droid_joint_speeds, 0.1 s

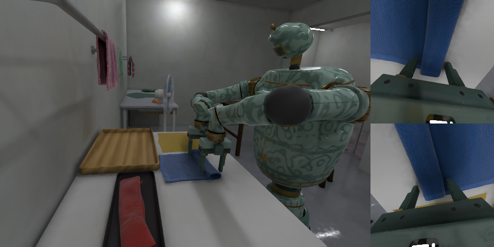R joints 80 30 -84 112 108 -112 27, 430 -91 27, 4 1 -100, 100 0 4, 69. L joints 102 23 -109 110 109 -85 24, 423 62 26, 4 -1 -100, -100 -1 -4, 66. Torso joints 298. Base. Camera 693 702 386, -23 -94 -26, -97 22 6

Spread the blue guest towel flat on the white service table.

[-0.05, 0.02, -0.01, 0.01, -0.07, 0.03, -0.02, 0.37, -0.05, 0.01, -0.02, 0.00, -0.07, 0.03, 0.00, 0.40, 0.000, 0.000, 0.000, 0.00]
